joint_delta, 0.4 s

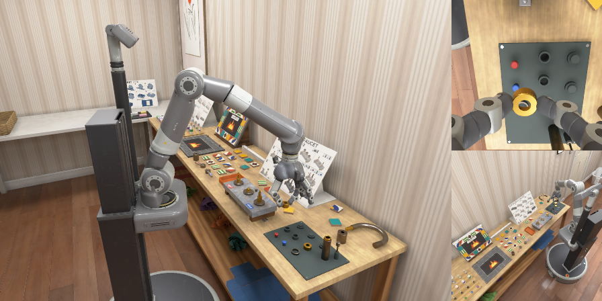R joints 7 17 -8 105 -17 69 -46, 547 -121 176, -2 -1 -100, 98 21 -2, 24, tips 0 -27 175, 30 97 176, 0 20 178, -30 95 176. Torso joints 622. Base. Camera 159 -1099 822, 14 91 -39, 99 -16 -1

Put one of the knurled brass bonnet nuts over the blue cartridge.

R514465583548486487146486t500509497i500500500m500487495r500500500 B500500500
